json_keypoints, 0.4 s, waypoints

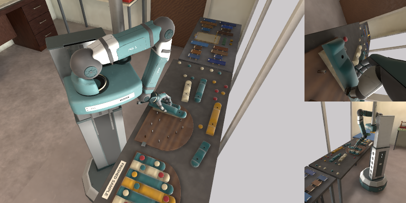R 42 396 83, 40 36 -84, -63 78 4, 39, tips 15 20 124, 22 75 125, 4 72 125. Base. Camera 698 -37 997, -60 30 -74, 43 90 2
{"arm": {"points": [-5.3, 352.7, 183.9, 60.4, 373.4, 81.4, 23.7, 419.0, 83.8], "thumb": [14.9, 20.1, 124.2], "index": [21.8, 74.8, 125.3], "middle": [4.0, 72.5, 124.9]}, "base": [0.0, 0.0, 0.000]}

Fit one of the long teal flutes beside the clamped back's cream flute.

{"arm": {"points": [-5.7, 353.2, 183.5, 55.7, 379.6, 81.5, 28.4, 413.6, 83.2], "thumb": [16.7, 38.0, 120.2], "index": [21.0, 60.5, 122.3], "middle": [4.0, 67.9, 123.8]}, "base": [38.4, 1.6, 0.085]}
